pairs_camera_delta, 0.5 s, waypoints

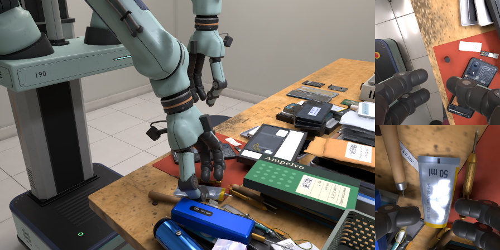R 44 128 639, 33 90 27, 34 -38 86, 41, tips 0 -33 159, 15 30 160, -15 30 160. L 47 -79 848, 0 91 41, 61 32 -72, 23, tips 0 24 177, 15 -23 178, -15 -22 178. Camera 399, 1 -91 -41

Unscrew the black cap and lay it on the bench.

R: position x=+1 y=-12 z=-5 grip=+1 thumb thumb_x=+0 thumb_y=+0 thumb_z=+0 index index_x=+0 index_y=+1 index_z=+0 middle middle_x=+0 middle_y=+0 middle_z=+0 | L: grip=+1 thumb thumb_x=+0 thumb_y=+0 thumb_z=+0 index index_x=+0 index_y=+0 index_z=+0 middle middle_x=+0 middle_y=+1 middle_z=-1
